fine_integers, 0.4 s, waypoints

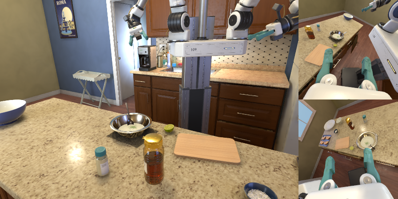R 176 -410 416, 81 12 -57, -8 -95 -31, 72. L 363 94 416, -16 -91 -38, -99 17 1, 72. Camera 1174 -409 442, -94 4 -33, 6 100 -3
17560,-41020,41555,-25658,3124,-13053,7200,36250,9392,41630,13403,-15890,8875,7200

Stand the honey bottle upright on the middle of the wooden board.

20389,-41224,40814,-25817,3014,-13123,7200,36189,9400,41687,13403,-15890,8875,7200
